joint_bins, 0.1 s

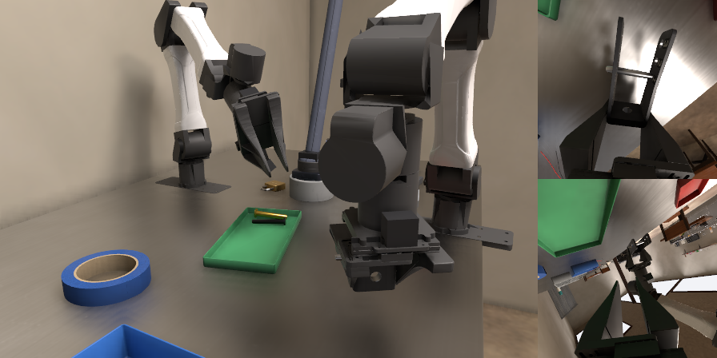R joints 64 -12 141 -17 101 19, 253 54 976, 57 73 -37, -71 67 23, 27. L joints 3 24 94 66 90 35, 379 256 895, -6 1 -100, -53 85 4, 50. Camera 820 379 1135, -83 -50 -26, -51 86 -1

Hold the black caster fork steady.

131 132 121 133 137 142 92 125 131 118 141 125 138 135
